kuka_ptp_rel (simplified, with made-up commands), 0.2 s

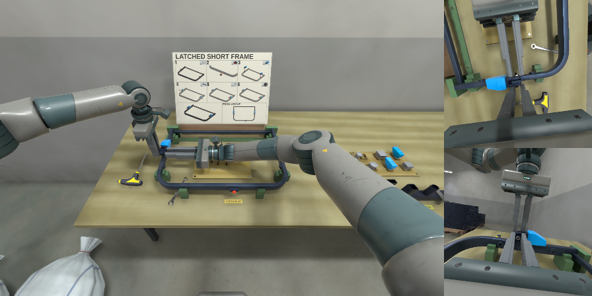R joints 72 6 -119 58 -138 -47 38, 658 219 85, 1 100 0, 100 -1 0, 16. L joints 85 42 -94 90 -94 83 -41, 659 270 90, 0 0 -100, -100 0 0, 14. Torso joints 715. Base. Head 0 45. Camera 138 2 638, 70 0 -71, 0 -100 0

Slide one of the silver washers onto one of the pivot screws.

R: PTP_REL {A1 0.06, A2 0.65, A3 -0.05, A4 0.63, A5 -0.05, A6 -0.09, A7 -0.22}
L: GRIP(22.5)
